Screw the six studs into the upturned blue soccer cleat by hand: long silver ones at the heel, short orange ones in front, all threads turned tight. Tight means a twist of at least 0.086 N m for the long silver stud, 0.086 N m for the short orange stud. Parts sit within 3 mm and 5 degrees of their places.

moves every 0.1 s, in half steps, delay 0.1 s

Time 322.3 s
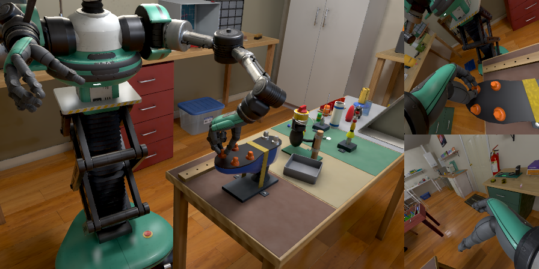C528 R437551389581553474473494404096t515488623i521606624m504606625r487607622l472604602e329567431 L522611442498600500590502456006t515465624i524444625m507443625r490457556l478458551e525553507

Lt500485495
Lt500489496i499503499m500505497
L498498501501496497500t500497499i500501500m500502499
L498498501501494497500t500501500i500499500m500499500
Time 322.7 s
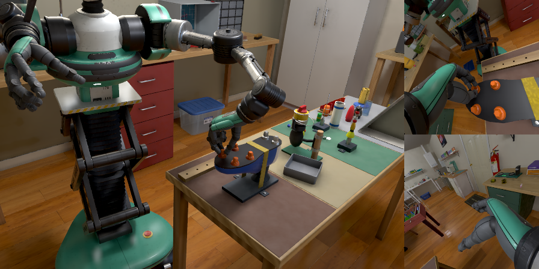C528 R437551390581553474473494404096t515488623i521606624m504606625r487607622l472604602e329567431 L522611442499600500589501455006t515465624i524444624m506443625r490457556l478458551e524553507

L498496501502488499500t500501500i500498500m500498500
L500496500500478500500t500502500i500497500m500497500
L500498500500458500500t500502500i500497500m500497500
L501500502500438500500t500504499i500494500m500494500r500501502l500501501
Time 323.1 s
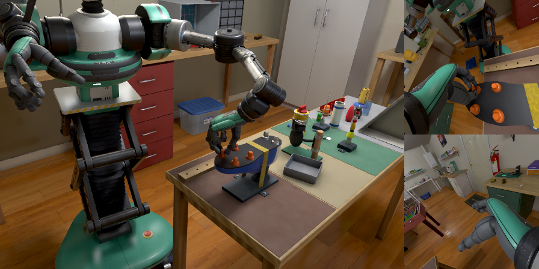C528 R437551389581553474473494404096t515488623i521606624m504606625r487607622l472604602e329567431 L522610442500600500594500466011t514468624i524442624m506441625r490457556l478458551e526553508

L501500502500418500500t501503500i500495501r500502504l501502503e537494575
L502500504500404500500r500502507l501502506
L499498503500398500500l500500504
L499498503500396500500i500499500l500500502e526488598
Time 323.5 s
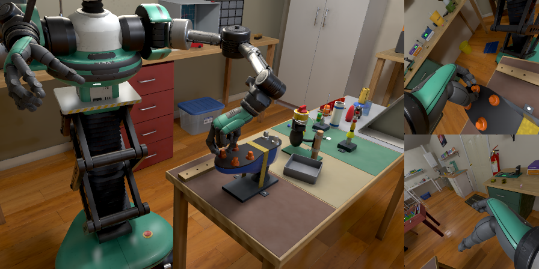C528 R437551390581553474473494404096t515488623i521606624m504606625r487607622l472604602e329567431 L522611443500600501594500534020t515471624i524436625m506435625r490459562l479460556e534552528

L498496501499396498500r500500502l500500502
L498498501497398499500r500500502
L498498501498406501500r500500502
L500498500498414501500r500500502l500500502e501476544
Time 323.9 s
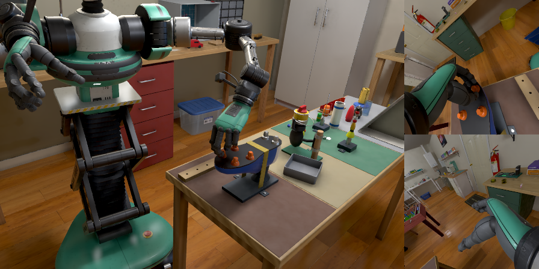C528 R437551390581553474473494404096t515488623i521606624m504606625r487607622l472604602e329567431 L522610443500600501548499588021t515471624i524435625m506435625r490459564l478460558e537549545

L499498498500418500500
L497498499500420500500
L497500499500420500500e501508506
L499500498500412500500e501520488
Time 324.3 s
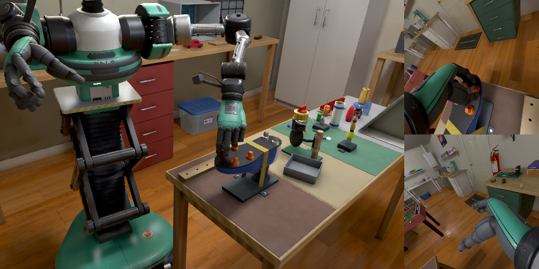C528 R437551390581553474473494404096t515488623i521606624m504606625r487607622l472604602e329567431 L521610443499600500500500600021t515471624i524435625m506435625r490459565l478460559e536545548

L502502499502404499500
L501498497501400497500
L500498496501398497500
L501500497501396497500
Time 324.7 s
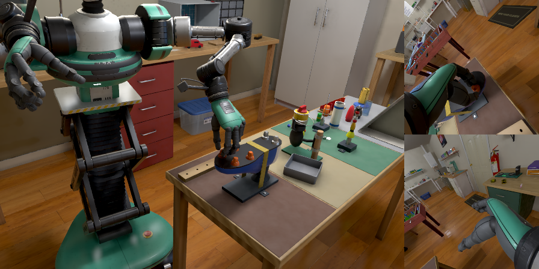C528 R437551390581553474473494404096t515488623i521606624m504606625r487607622l472604602e329567431 L521610443499600500437499578021t515471624i524435625m506435625r490459566l478460559e536548543

L501502497502400499500e482496409
L500502500502432499500
hold
L501500502502494499500
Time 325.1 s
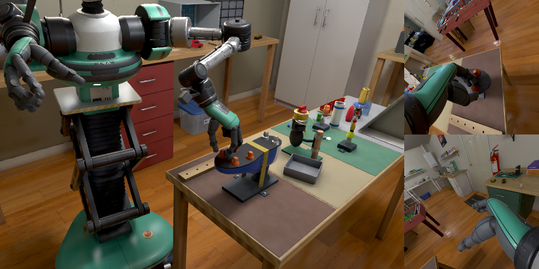C528 R437551389581553474473494404096t515488623i521606624m504606625r487607622l472604602e329567431 L521610442499600499405500531021t515471624i524435625m506435625r490459566l478460559e534547527

hold
Lt500498500i500502500m501502500
L498500501500504500500t500495500i500504500m501504500
L498500501500506500500t500495500i500504500m500504500
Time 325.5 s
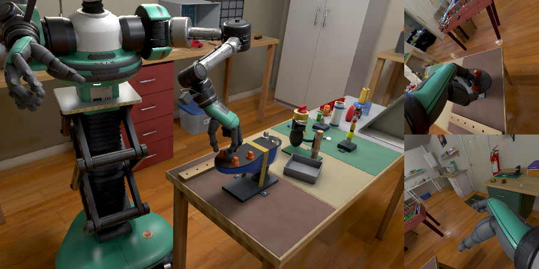C528 R437551390581553474473494404096t515488623i521606624m504606625r487607622l472604602e329567431 L521611442500600500405500531017t515469624i524437625m507437625r490459566l478460559e534547526

L500500500500510500500t500495500i500505500m500505500
L500498500500514500500t500496500i500505500m500505500
L500498500500522500500t500496499i499502500m500502500
L501500502500530500500t501487495i499505498m499505497r500500498l501500498
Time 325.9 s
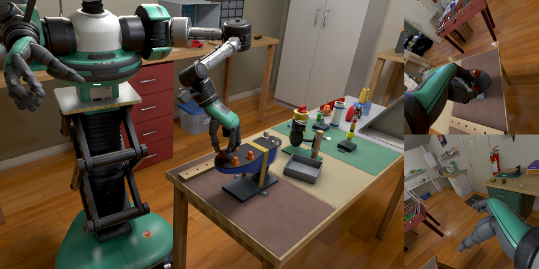C528 R437551390581553474473494404096t515488623i521606624m504606625r487607622l472604602e329567431 L521610442500600500409500541009t515465625i524441626m507441626r490459566l478460559e534548529

L499500503500548500500t502479491i498509496m499509495r500500497
L499500503500568500500l501500497e511498561
L501500502499590503500r500500497
L501498502499604503500t501479491i498509496r500500497l501500498
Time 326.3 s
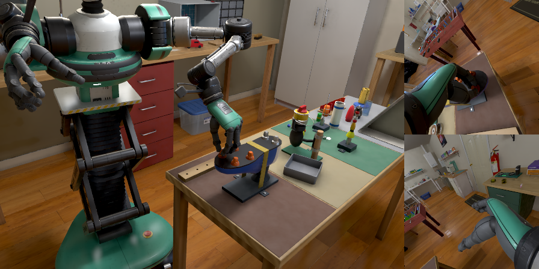C528 R437551390581553474473494404096t515488623i521606624m504606625r487607622l472604602e329567431 L521611443500600501437499578005t517462623i524443625m505442624r490459562l479460557e536548540

L499500503498602501500t501477490i498510496m500510495l500500498
L498500501498592501500m500511495r500500497l500500498
L498500501499586503500t501476489i498512495m500512494l500500498e500498513
L498500501500584500500r500499497l500499498
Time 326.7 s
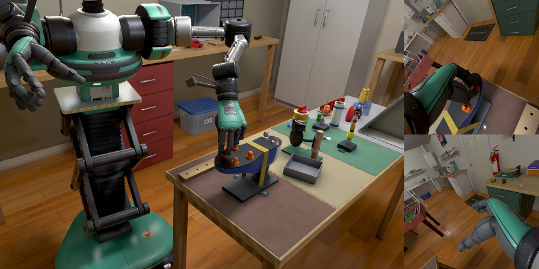C528 R437551390581553474473494404096t515488623i521606624m504606625r487607622l472604602e329567431 L522611443499600501500499600004t517462623i524443624m505442624r490460559l479460554e537549549

L498498501500584500500
L498498501500590500500
L497498499498598501500i497511496r499499498l500499498e499530450
L498498501499606503500
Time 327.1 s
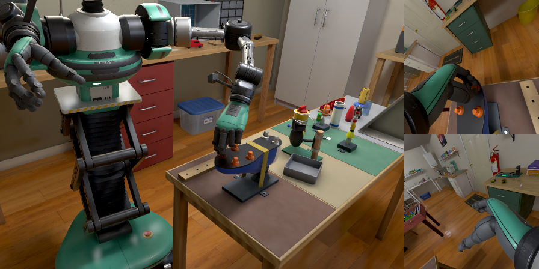C528 R437551389581553474473494404096t515488623i521606624m504606625r487607622l472604602e329567431 L522611443500600501553499585004t517462623i524443624m506442624r490459557l479459553e537550545

L498498501499610503500
L496498500500610500500
L496498500500600500500e471504401
L495498503500588500500
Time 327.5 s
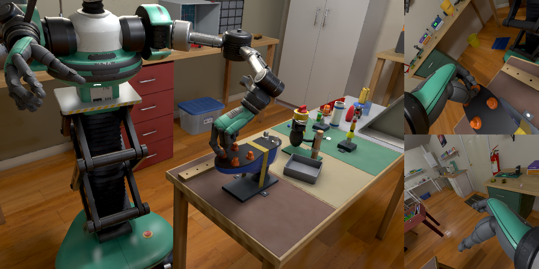C528 R437551389581553474473494404096t515488623i521606624m504606625r487607622l472604602e329567431 L522611442499600500599501517003t520462623i523442625m505444624r490458556l478458551e533556524

L495498504500578500500t497477490m500508496r500499500e468492427
L497498503501572497500
L498498505501564497500t493478491m500504498
L498498505501550497500
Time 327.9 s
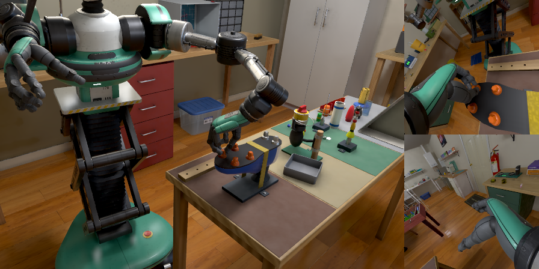C528 R437551389581553474473494404096t515488623i521606624m504606625r487607622l472604602e329567431 L522611442499600499594501466002t523461623i523442625m505447623r490457556l478458551e526555510

L498496505501528497500t491480491
Lt489481492i499511496m501501500
Lt488483492m501500500
Lt487483493i499510496m501499500
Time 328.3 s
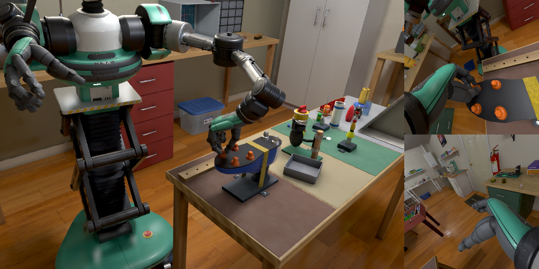C528 R437551389581553474473494404096t515488623i521606624m504606625r487607622l472604602e329567431 L522611442499600499590501455001t524461623i523442625m505448623r490457556l478458551e525555507

Lt494490497i499506498
L501496506t498498500i499501500m499500500
L501490506t500501500i499499500m500499500
L503482505i500498500m500498500
L502476504501498497500t500501499i500497500m500498500e503482501
L501476502502490499500t500503500i500497500m500498500
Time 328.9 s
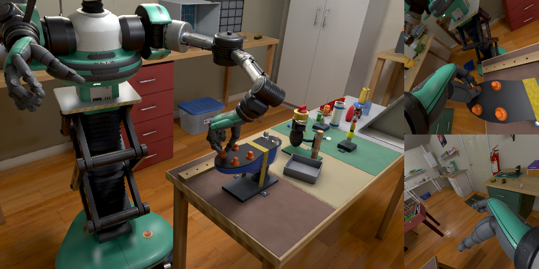C528 R437551390581553474473494404096t515488623i521606624m504606625r487607622l472604602e329567431 L522608443499600500589501455004t524463624i523441625m505446623r490457556l478458551e525554507

L500478500502480499500t496509500i500492500m500490501r500500503l500500503
L502474499500468500500t494515501i500487500m501483502r500501504l500501503
L502472499500454500500t493518501i501483500m501479502r500502507l501502506
L501470502500440500500t495518500i501483500m501481501r500501504l500501503
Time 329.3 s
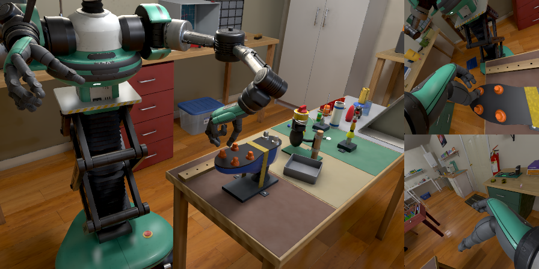C528 R437551389581553474473494404096t515488623i521606624m504606625r487607622l472604602e329567431 L522604442500600500595501467021t521471624i523433625m505437624r490458558l478459553e527552510

L499470503497432499500t497513500i500490500r500499504l500500503e533486571
L499470503495430498500m500494500r500500502l500500502e531484581
L497470503490430498500t499503500i500499500r500500502e528486588
L498468505486430498500m500499500e524490595
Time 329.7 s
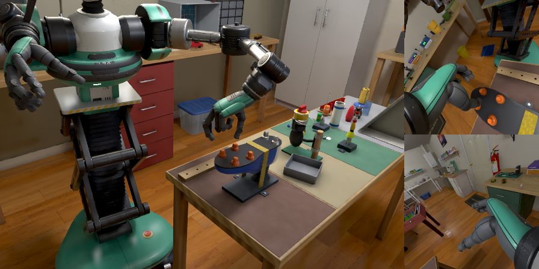C528 R437551389581553474473494404096t515488623i521606624m504606625r487607622l472604602e329567431 L522597442501600498598499519056t516489624i523417625m506418625r490459564l478460558e534549528

L497470508481430498500r500501501l501500501e519494602
L496470506477430498500r500501501e511492599
L496472506473430499500
L494472507471430500500r500500501l500501501
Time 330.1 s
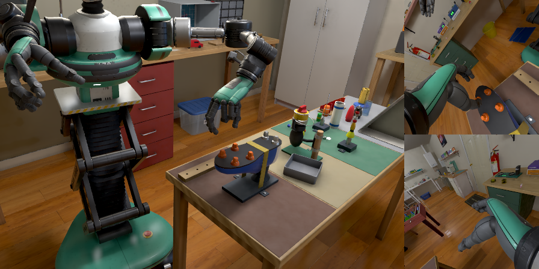C528 R437551389581553474473494404096t515488623i521606624m504606625r487607622l472604602e329567431 L521592443506599488580502560057t515489624i524417625m506417625r490459565l479460559e537548543

L493474510469432504500
L493472508468434506500
L491472509467434509500
L489474510468436513500
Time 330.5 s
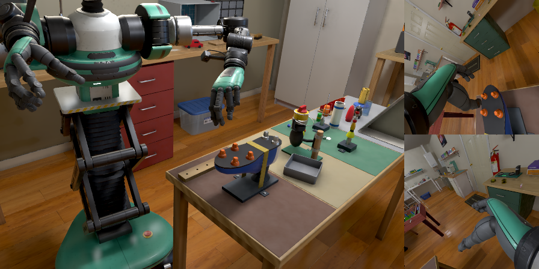C528 R437551390581553474473494404096t515488623i521606624m504606625r487607622l472604602e329567431 L521586444515595472542520588057t515489624i524417625m506417625r490460566l478461560e535548561

L490474511467442515500
L492476510471450513500
L493478508476460511500
L495484504483474506500
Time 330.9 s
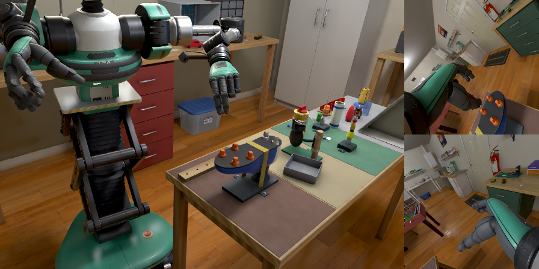C528 R437551390581553474473494404096t515488623i521606624m504606625r487607622l472604602e329567431 L519580446522588458498544590057t515489624i524417625m506417625r490460566l478461560e533550570

L499490503488486503500
hold
L500498500
hold
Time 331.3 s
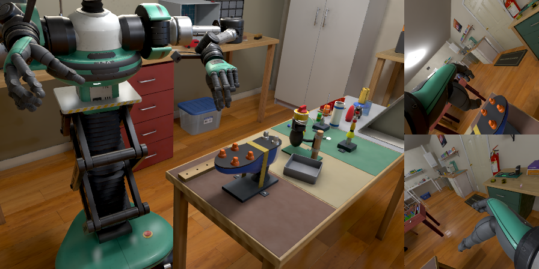C528 R437551390581553474473494404096t515488623i521606624m504606625r487607622l472604602e329567431 L518578446524585453489550586057t515489624i524417625m506417625r490460566l478461560e533551570

hold
hold
hold
hold
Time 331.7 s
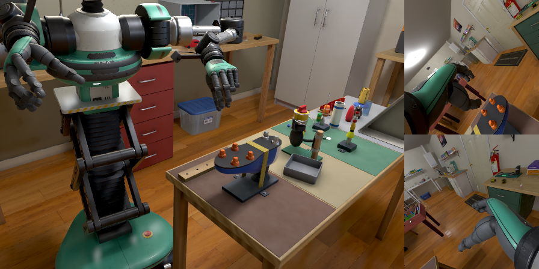C528 R437551390581553474473494404096t515488623i521606624m504606625r487607622l472604602e329567431 L518578446524585453489550586057t515489624i524417625m506417625r490460566l478461560e533551570

hold
hold
hold
hold
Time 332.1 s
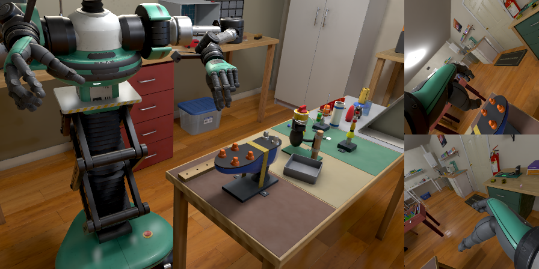C528 R437551390581553474473494404096t515488623i521606624m504606625r487607622l472604602e329567431 L518578446524585453489550586057t515489624i524417625m506417625r490460566l478461560e533551570

done
